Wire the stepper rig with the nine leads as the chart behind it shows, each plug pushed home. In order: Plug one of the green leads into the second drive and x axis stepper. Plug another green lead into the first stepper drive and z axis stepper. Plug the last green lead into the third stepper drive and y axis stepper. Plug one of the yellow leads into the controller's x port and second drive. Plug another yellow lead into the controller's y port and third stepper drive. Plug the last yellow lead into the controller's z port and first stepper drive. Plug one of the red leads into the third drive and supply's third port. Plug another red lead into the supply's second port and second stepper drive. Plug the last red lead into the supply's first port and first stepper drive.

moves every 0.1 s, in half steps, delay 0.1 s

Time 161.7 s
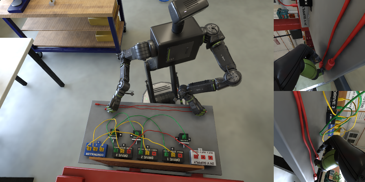C562 R430781366424564496506501400010t513529624i516563625m507544568r490541560l478540554e464755467 L598781356577564502497501600008t514470624i515437625m507457572r490460564l478461558e627713381

Rm500500502r500500502l501499503
R501498501m500500502r500500502
R500500503m500500502r500500502
R498500504m500500502r500500502l500500501
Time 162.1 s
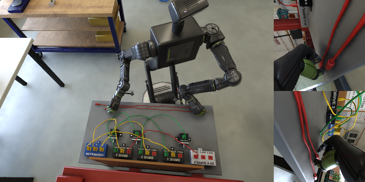C562 R430781366424564496506501400011t514529624i516565625m507544571r490541563l479539558e464755467 L598781356577564502497501600008t514470624i515437625m507457572r490460564l478461558e627713381

R500502503m499500502l500500501
R501504501m499500502
R503504500i499499501r500499501
Rm500500501
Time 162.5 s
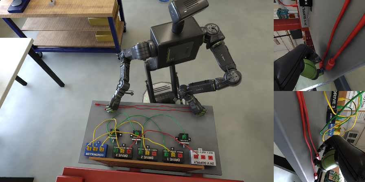C562 R430781366423564496506500400011t514529624i515566625m506544573r490541565l479539559e464755468 L598781356577564502497501600008t514470624i515437625m507457572r490460564l478461558e627713381

hold
R500504500
Rt501504501i501493500 Lt501497500i501503500
R499502501 Lt501491498i501509498m500500499l501500499
R497500500t500504500i501492499 Lt502484496i503516495m500500497r500500497l501499498
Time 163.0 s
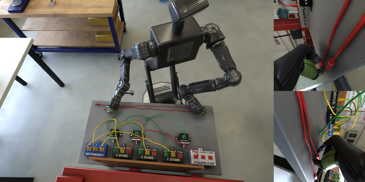C562 R430781366423564495506500400008t515530624i515563626m506544574r490540566l479539559e464755468 L598781356577564502497501600007t515469624i515437625m507457572r490460564l478461558e627713381

Rt500506500i501490499 Lt502482494i503520493
R499504501 Lm500500497l500500498
R500506503t501505499i501494498 Lt502486495i504520493m500500497r500500497l500500498
R501502501t502513495i503487494m500500498r500501498l500501498 L501504507t502486495i504520492m500500497l500500498
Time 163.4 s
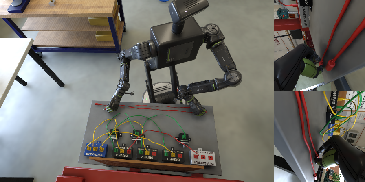C562 R430781366423564495506500400003t515533625i516558627m506544574r490540566l479539559e464755467 L599781356577564502497501600000t515463622i515439625m507457568r491460561l479460555e627713381

R504480499500502497500t503520491i504479490m500500497r500500497l501500497 L501492504m500500497r499500497l500499498
R507456493496504496500t502521492i504477490m500500497r500500497l501501497 L501474504504500504500t502485495i503521492m500500497l500499498
R516438478489512491500t502518494i503482493m500500497r500500497l501501497 L501450501501500510500t501487496i501517494r500499498l500499498e521460500
R525432465484520485500t501511497i501489496m500500497r500500497 L501436499499498517500t501493498i501511497m500499498l500499498
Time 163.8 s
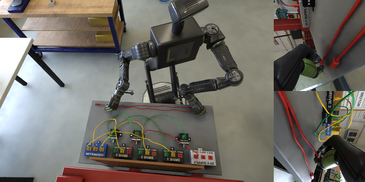C562 R430775365425566496503498400001t515534624i518557626m506544571r490540563l479539556e463755466 L598777357576565503497499600000t515464623i516441625m507456565r490460558l478459553e629711381

R528432456478522482500t502510497m500500497r500500497l500500498 L502432496497498524500t501494498i501507498r500499499
R527436455478522482500t502509497i500490496m500500497r500500497l500500498 L500432494497498527500m500499499r500499499e543446513
R525438456478524482500i501491497m500500497l500500498e503534401 L500432497497498527500e536426514
R525438459478524482500t501510497m500500497r500501497l500501498e505524397 L499434496498498528500r499499499e533420516
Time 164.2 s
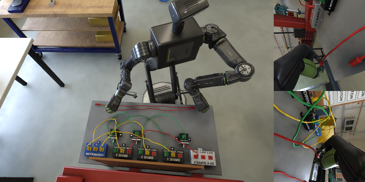C562 R437762355434575497486484402002t516533624i516557625m506544567r490540559l479540553e463764449 L598764355563578502496501600002t515465623i516441625m507455563r490458556l478458551e637700383

R527438458477522480500m500500497 L498436491498496528500t501492497i502509497e535436522
R532444458480522480500 L498444489497496527500t500493498i501508498r500499500
R538448456478524482500m500501498r499501499l500501499 L500450479497498527500t501493498r500499500
R544458453478524482500 L499456469498498528500
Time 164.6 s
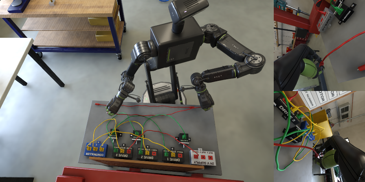C562 R443750346446584494466472410003t516533624i516557626m506544564r490541557l478541552e466768426 L596751353546589501494502600002t515465623i516441625m507455563r490457556l478458551e645687387

R552470454478522482500 L497464460497498527500t501491498
R560476453478522482500r500502499 L495470449495498528500
R565482450477522480500e584506423 L492480440495498528500
R568488450477522480500t501512496i502489496e595504435 L494488433497496527500t501491497i502510496
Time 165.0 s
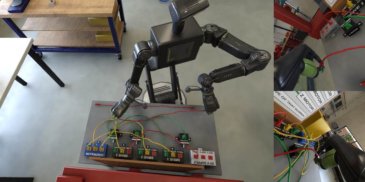C562 R455744334457589489446464424003t516533624i516557626m506545563r490543556l478542551e475769406 L594744342526597500492502600002t515464624i516440626m507455563r490457556l478458551e652686392

R570490452478522482500t501510497i502491497e568494448 L493490429497496527500t501489496i502513495
R568490450478522482500t501511497i502490497e554486455 L492490427495498528500t501487496i502514495
R565492453478522482500t501513496i502487495e558486460 L490490429495498528500t501484494i502516494
R565492453477522480500t501515495i502485494e566484463 L490492429495498528500t502482493i503518493
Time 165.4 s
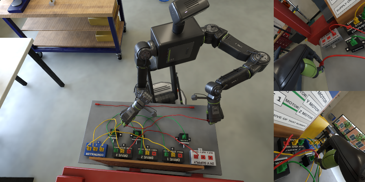C562 R469742324466592481431462438003t516533624i517557626m506545563r490543556l478542551e492768393 L592743328509600499489502599001t515465624i516441625m507455563r490457556l478458551e652689392

R565492453477522480500t502517494i503483493e564482467 L490492429495498528500t502481492i504520492
R568492453477522480500t502519493i503482492e563478468 L490492429495498528500t502481493
R568492453478522482500t502521492i503480491 L492492430494498527500
R568492453477522480500e550472469 L490494429495498528500
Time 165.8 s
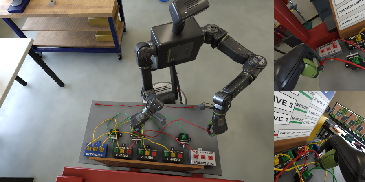C562 R485741312477592469415465460002t515534624i516557625m506545563r490543556l478542551e505764386 L589741310485599496487502599000t515463623i519441625m507455563r490457556l478458551e650694390

R567492452477522480500e531470465 L490494429495496528500
R567494452479522479500t503521492e521468463 L489496430495496528500t505481493
R564498454479522479500e516468464 L488502436495498528500
R559502456477522480500e511470467 L491510441494498527500
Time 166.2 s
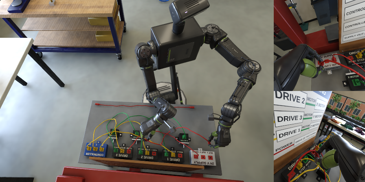C562 R500740300484589458406474480002t515534624i516557625m506545563r490543556l478542551e514758379 L586740294465593494485501599000t514463623i520441625m507455563r490457556l478458551e644699386

R548514463477522480500e509478476 L493520453494498527500
R534528470479522479500t502518494i503483493e505486488 L495530464495498528500t506481493
R520542477479522479500t502516495i502485495e500498497 L499544474497496527500
R508554482477522480500t502514496i502487496e491508505 L500552482496496525500
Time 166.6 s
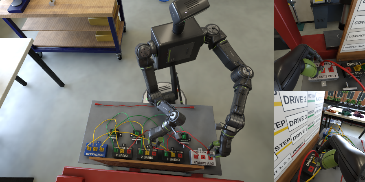C562 R510744291488583446401486501002t515534624i516557625m506545563r490543556l478542551e515754374 L585745283447584490483501599000t514463623i520441625m507455563r490457556l478458551e637706383

R502564487480520483500t502511497i502489496e487514512 L499552490496498520500t506483494i499518493
R499564493484516485500t501509497i501490496e492514515 L500548497498498513500t506489497i498512496
R497558497491510490500i501490496 L499540501t505492498i499509497
R499544501496504496500t500510497i502488496 L498530504t502492497i501508497
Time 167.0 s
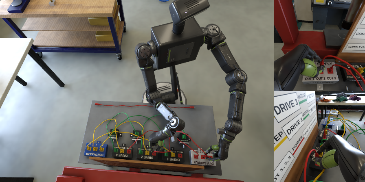C562 R510758288489577437401499515003t516534624i516557626m506545563r490543556l478542551e513756377 L584756280437577488482500598001t519464624i516441625m507455563r490457556l478458551e634716384

R500524503 L500516503t499492497
hold
hold
hold
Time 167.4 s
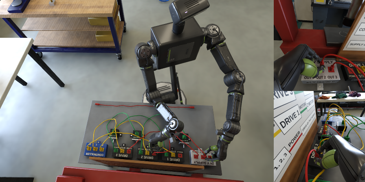C562 R510763288489576436401500516003t515533624i516557626m506545563r490543556l478542551e513758379 L584759280437577488481500598001t518464624i516441625m507455563r490457556l478458551e632718384

hold
hold
R500494503 L498496507
hold
Lt499492498
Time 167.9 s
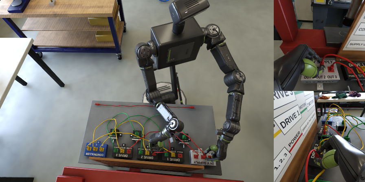C562 R510763288490577437401500516003t515533624i516557626m506545563r490543556l478542551e513758379 L584759281437577488481500598001t518464624i516441625m507455563r490457556l478458551e632718384

L500496503
hold
hold
R497508503497500497500 L501508504494500502500
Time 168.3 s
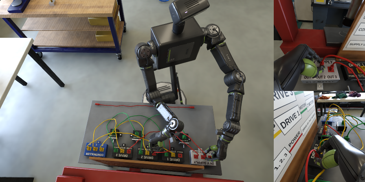C562 R510762288490577436401500516003t515533624i516557626m506545563r490543556l478542551e513758379 L584759281437577488481500598002t517465624i516441625m507455563r490457556l478458551e633718384

R494516502496500493500 L501518504488500505500
R496518504 L501520504491500505500t499490496i501509497
R499512501499500499500 L501512504t499491497i501508498
hold
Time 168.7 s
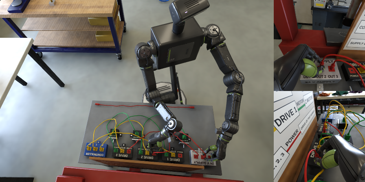C562 R510766288492576435401503516003t515533624i516557626m506545563r490543556l478542551e513759381 L584763280435574484482505598001t516464624i516441625m507455563r490457556l478458551e633722386

R500500503 L500500503
hold
hold
hold
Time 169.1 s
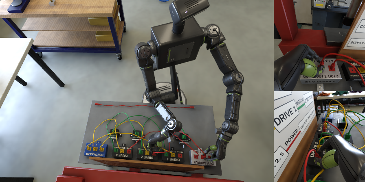C562 R510766288492576435401503516003t515533624i516557626m506545563r490543556l478542551e513760381 L584763280435574484481505598001t516464624i516440626m507455563r490457556l478458551e633722386

R499502501 L500502503t500490497i502511496
R499506501 L498504504t500488496i502514495
R500508503t501513496i502487495 L498508504t500486495i502515495
R501508501t501515495i503485494 L500510503t500484494i503517494
R500508500t501517495i503483494 Lt500482493i503519493
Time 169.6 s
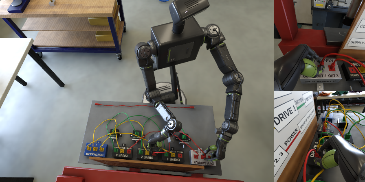C562 R510766288492575435401504516003t516533624i516557626m506545563r490543556l478542551e513760381 L584764281434574484481505598001t516464624i516441625m507455563r490457556l478458551e632723386

Rt501520494i503481493 Lt501481493i504520492
Rt501522492i502479491 L498506504
Rt501522492i502478490 Lt500481493
Rt501523492
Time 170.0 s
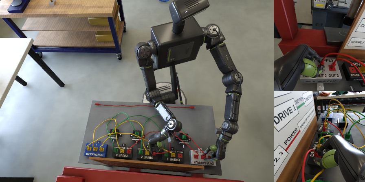C562 R510767288492575435401504516002t516534624i520556626m506545563r490543556l478542551e513760381 L585764281434574484481505598000t517463623i518441626m507455563r490457556l478458551e632723386

Ri498478490
hold
Rt503527489i501473487 Lt501477490i501525489
Rt503529488i503471486 Lt501476489i501526488
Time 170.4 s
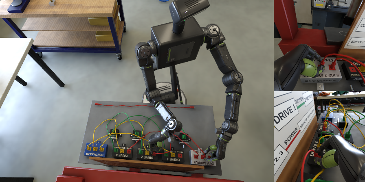C562 R510767288492575435401504516002t515534625i519556626m506545563r490543556l478542551e513760381 L585764281434574484481505598000t517463623i519441626m507455563r490457556l478458551e632723386

R497506503 L499506501t501475489
R497510503i505471485 L500510503
R498514504 L501516504
R498518504 L501520504
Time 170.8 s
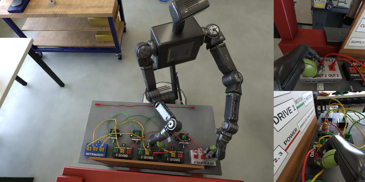C562 R510767288492575434401504516002t515534625i516556626m506545563r490543556l478542551e513760381 L584764281434574484481505598000t517463623i517441626m507455563r490457556l478458551e632723386

R498522504t503530487 L498522504
R499526501 L498526504
R500528500 L498530504
R500528500 L498532504
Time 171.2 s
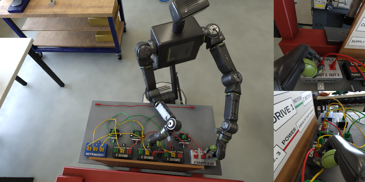C562 R509768289492574434401504516002t518534625i516555626m506545563r490543556l478542551e512761382 L585765281434573483481506598000t517462623i518441626m507455563r490457556l478458551e632724386

R500522500 L498526504
R501522501 L491514505t503483492i503522489
R500516503 L488504505t502490496i502517493
R497506500 L487494501t500507503i499498500m499501511r500503510l501503508
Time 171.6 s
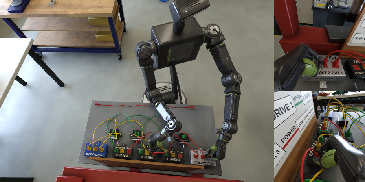C562 R510769289491574434401503516001t519534625i516555626m506545563r490543556l478542551e512761383 L587768281434574483481506598000t516454620i517446624m507455563r490457556l478458551e631726386

R496500498 L487490501t500503502i500503499m499501510r500503509l501503507
L489490502t500504503i499496501m500500509r500502508l501502507
Lt500501502i499496501e500492497
hold
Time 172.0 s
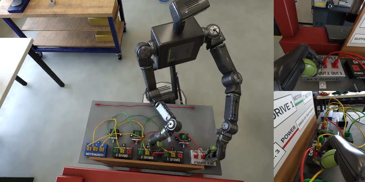C562 R510769289492576435401503516001t520534625i516555626m506545563r490543556l478542551e513761383 L586768281435574484481505598000t514458623i516444625m506456573r490460565l479461558e632725386

Lt502500501i500501500
L491496502t503491496i502512496m500500498r500499498l500499498
Rt499527489i505475488m500500501r500499501l500500501 Lt503493497i502511497l500500499
R496500498t497515495i502488495m500501503r500498503l500500503 Lt502502500i500502499m500500499r500500499
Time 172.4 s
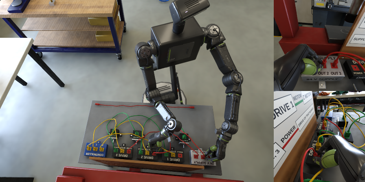C562 R510769289492576435401503516001t520534625i516555626m506545563r490543556l478542551e513761383 L586767281435574484481505598000t513457623i516443625m507456574r490460566l479461559e632724386

R496498498t496500499i500504499m500497507r500499505l501498506 Lt502513501i499494500m500500501r500500501l500500501
Rt495495500i499510500m500497508r500498506l501498507 Lt502515502i499491501
Rt495494500i499510500m500499507 Lt502515502i499490501r500500501
R497498503t497495500m500501504r500499504l500499503 Lt500507501i499495501
